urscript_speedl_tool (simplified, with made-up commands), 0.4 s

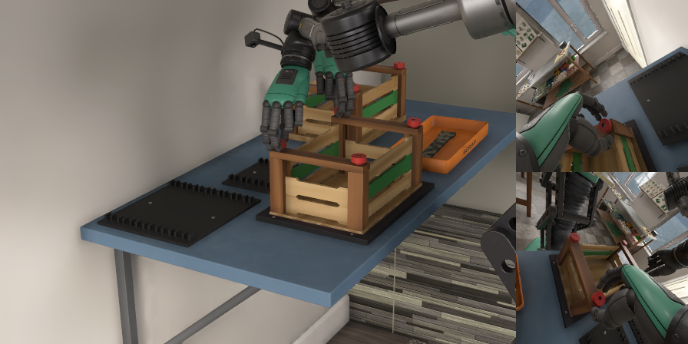R 159 509 1750, 0 100 -2, 15 -2 -99, 36, tips 15 21 124, 24 72 125, 7 72 125, -10 40 66, -21 39 60. L 26 508 1544, 1 100 1, 39 -1 92, 36, tips 15 -21 124, 24 -72 126, 7 -72 126, -10 -40 66, -22 -39 60. Base. Camera 667, -1 35 94, 100 3 0

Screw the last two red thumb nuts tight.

right: speedl(in_tool([0.001, 0.000, -0.001, 0.00, 0.01, -0.06]), a=5)
right: rq_move(160)
right: set_thumb([0.000, 0.000, 0.000])
right: set_index([0.000, 0.000, 0.000])
right: set_middle([0.000, 0.000, 0.000])
right: set_ring([0.000, 0.000, 0.000])
right: set_little([0.000, 0.000, 0.000])
left: speedl(in_tool([0.000, -0.001, -0.001, 0.01, -0.01, -0.06]), a=5)
left: rq_move(161)
left: set_thumb([0.000, 0.000, 0.000])
left: set_index([0.000, 0.000, 0.000])
left: set_middle([0.000, 0.000, 0.000])
left: set_ring([0.000, 0.000, 0.000])
left: set_little([0.000, 0.000, 0.000])
set_base([0.000, 0.000, 0.000])
